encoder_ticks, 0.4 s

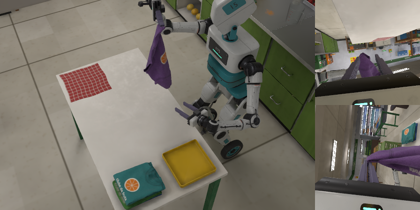R joints 94 18 -15 71 95 -81 -104, 526 -53 1440, 27 96 -6, -4 -6 -100, 5. L joints 24 40 -7 92 114 -75 -65, 509 169 968, 23 -95 -20, 97 24 0, 60. Torso joints 314. Base. Camera 1237 1257 2557, -29 -57 -77, -88 47 -1
3120,2253,1881,2859,3134,1121,863,5,2317,2505,1966,3100,3343,1198,1312,60,314,0,0,2048

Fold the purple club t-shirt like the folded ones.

3120,2253,1881,2860,3134,1122,861,2,2316,2505,1966,3100,3343,1198,1312,60,314,0,0,2048
